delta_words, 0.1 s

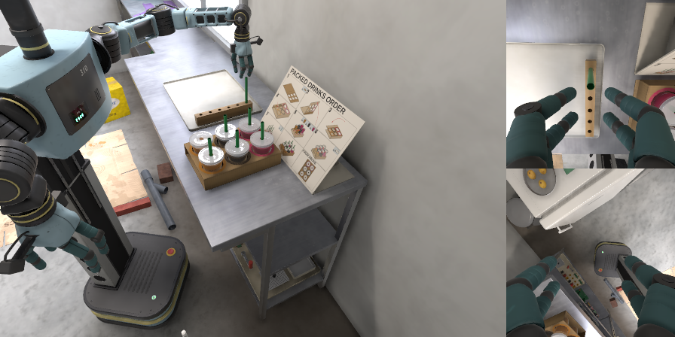R -328 510 285, 0 100 0, -100 0 5, 84, tips 18 -50 132, 19 50 131, -19 50 131, -19 -50 131. L -38 603 1195, 0 100 0, 46 0 -89, 34, tips 19 25 131, 19 -25 131, -19 -25 131, -19 25 131. Base. Camera 1698, 1 70 71, 100 -1 0

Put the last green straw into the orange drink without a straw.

R right 0i500500500m500500500r500500500 L down 10 near 1 close 6t500495500i500505500m500506500r500495500 B500500500
